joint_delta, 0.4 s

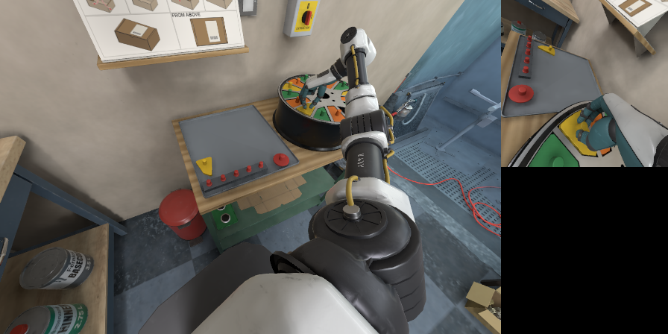R joints 54 67 52 79 -103 -64, 412 -659 985, 0 0 -100, 79 61 0, 9, tips 15 35 124, 24 59 125, 6 59 125, -10 40 61, -21 38 55. Torso joints 281. Base. Head -40 49. Camera 93 -56 1371, 44 -42 -80, -63 -77 5

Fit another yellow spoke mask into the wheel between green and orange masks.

R485503504510510500491t501512496i499495499m500494498r500500500l501500500 B500500500 E500500
